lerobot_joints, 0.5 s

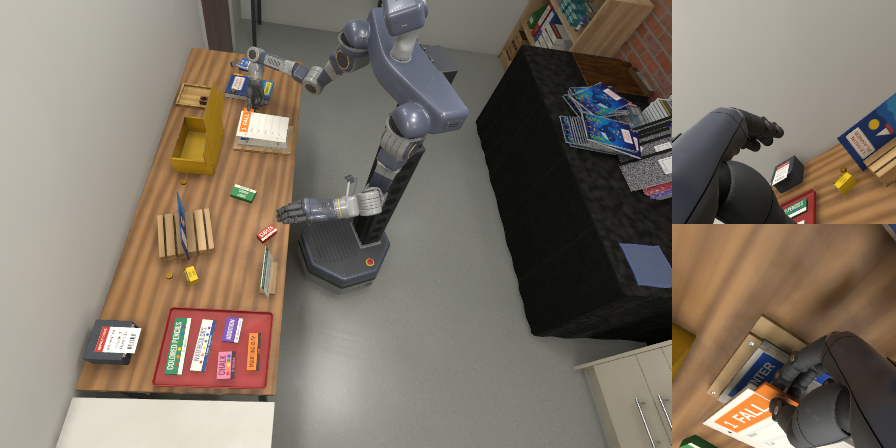R joints 68 41 -27 46 52 -102 68, 423 -448 94, 38 90 -23, -13 -20 -97, 0, tips 17 45 120, 24 57 124, 5 58 123, -10 41 66, -21 39 60. L joints 29 9 17 127 54 -85 -39, 439 298 330, 56 -14 -82, -79 20 -57, 96, tips 15 12 123, 21 -106 124, 4 -106 125, -13 -107 122, -28 -104 102. Torso joints 666. Base. Camera 665 876 1322, -29 -45 -85, -93 33 14
{"right_j1.pos": 67.7, "right_j2.pos": 40.9, "right_j3.pos": -26.8, "right_j4.pos": 45.8, "right_j5.pos": 52.4, "right_j6.pos": -102.4, "right_j7.pos": 67.8, "right_grip.pos": 0, "right_thumb_x.pos": 17.5, "right_thumb_y.pos": 44.5, "right_thumb_z.pos": 120.3, "right_index_x.pos": 23.7, "right_index_y.pos": 57.0, "right_index_z.pos": 123.8, "right_middle_x.pos": 5.0, "right_middle_y.pos": 58.3, "right_middle_z.pos": 122.7, "right_ring_x.pos": -9.7, "right_ring_y.pos": 40.5, "right_ring_z.pos": 65.8, "right_little_x.pos": -21.3, "right_little_y.pos": 38.9, "right_little_z.pos": 59.5, "left_j1.pos": 29.1, "left_j2.pos": 8.6, "left_j3.pos": 16.8, "left_j4.pos": 127.2, "left_j5.pos": 54.1, "left_j6.pos": -84.7, "left_j7.pos": -38.7, "left_grip.pos": 100, "left_thumb_x.pos": 15.0, "left_thumb_y.pos": 12.0, "left_thumb_z.pos": 123.1, "left_index_x.pos": 21.1, "left_index_y.pos": -105.7, "left_index_z.pos": 124.2, "left_middle_x.pos": 4.0, "left_middle_y.pos": -106.2, "left_middle_z.pos": 125.3, "left_ring_x.pos": -12.5, "left_ring_y.pos": -106.9, "left_ring_z.pos": 121.5, "left_little_x.pos": -28.1, "left_little_y.pos": -104.4, "left_little_z.pos": 102.2, "t1.pos": 666.3, "forward.pos": 0.0, "left.pos": 0.0, "turn_left.pos": 0.0}

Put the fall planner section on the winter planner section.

{"right_j1.pos": 65.8, "right_j2.pos": 42.4, "right_j3.pos": -27.7, "right_j4.pos": 40.0, "right_j5.pos": 51.5, "right_j6.pos": -99.8, "right_j7.pos": 63.5, "right_grip.pos": 0, "right_thumb_x.pos": 21.1, "right_thumb_y.pos": 67.7, "right_thumb_z.pos": 106.6, "right_index_x.pos": 21.3, "right_index_y.pos": 44.8, "right_index_z.pos": 118.7, "right_middle_x.pos": 5.0, "right_middle_y.pos": 47.1, "right_middle_z.pos": 117.1, "right_ring_x.pos": -9.7, "right_ring_y.pos": 40.5, "right_ring_z.pos": 65.8, "right_little_x.pos": -20.5, "right_little_y.pos": 38.9, "right_little_z.pos": 59.3, "left_j1.pos": 29.1, "left_j2.pos": 8.5, "left_j3.pos": 16.8, "left_j4.pos": 127.3, "left_j5.pos": 54.2, "left_j6.pos": -84.7, "left_j7.pos": -38.7, "left_grip.pos": 100, "left_thumb_x.pos": 15.0, "left_thumb_y.pos": 11.9, "left_thumb_z.pos": 123.1, "left_index_x.pos": 21.1, "left_index_y.pos": -105.6, "left_index_z.pos": 124.2, "left_middle_x.pos": 4.0, "left_middle_y.pos": -106.2, "left_middle_z.pos": 125.3, "left_ring_x.pos": -12.6, "left_ring_y.pos": -106.9, "left_ring_z.pos": 121.5, "left_little_x.pos": -28.2, "left_little_y.pos": -104.3, "left_little_z.pos": 102.2, "t1.pos": 666.3, "forward.pos": 0.0, "left.pos": 0.0, "turn_left.pos": 0.0}
